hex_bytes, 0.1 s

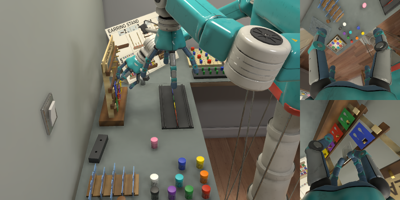R -145 631 1176, -69 72 4, -71 -69 10, 56, tips 0 -58 123, 1 0 118, 0 11 123, -30 0 123. L 43 384 747, 0 100 0, -9 0 100, 126, tips 0 73 123, 73 0 123, 0 -73 123, -73 0 123. Base. Camera 812, -2 54 84, 100 3 0

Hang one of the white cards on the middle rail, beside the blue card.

7FC80780D800800800ACF800800800800800800800800800800800800800800800800800800000800800800800800800800800800800800800800800800
